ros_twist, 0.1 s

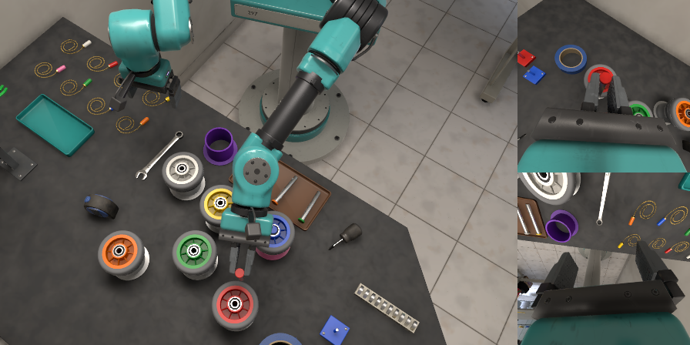R 671 -250 216, 0 0 -100, 0 -100 0, 94. L 991 46 201, 85 9 -51, 10 -99 0, 17. Camera 1170 122 1032, -41 -10 -91, -26 97 1

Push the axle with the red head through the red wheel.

right_twist: {linear: {x: 0.000, y: 0.000, z: 0.000}, angular: {x: 0.00, y: 0.00, z: 0.00}}
right_gripper: {position: 0.094}
left_twist: {linear: {x: 0.052, y: -0.016, z: -0.047}, angular: {x: 0.05, y: -0.26, z: 0.02}}
left_gripper: {position: 0.010}
